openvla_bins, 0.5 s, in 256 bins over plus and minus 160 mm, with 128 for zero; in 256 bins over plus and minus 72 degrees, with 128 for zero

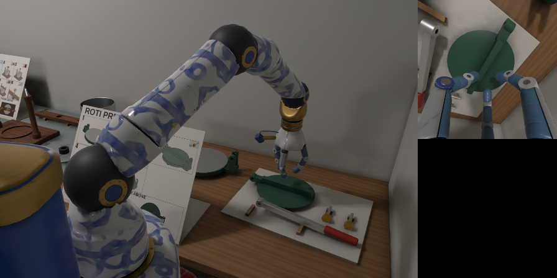R 241 93 1048, 4 85 52, 51 -47 73, 35, tips 0 -26 147, 22 13 147, -22 13 147. Base. Camera 640, 1 -90 -44

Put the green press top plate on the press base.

127 152 139 128 128 128 61 128 129 128 127 127 128 129 127 128 128 128 128
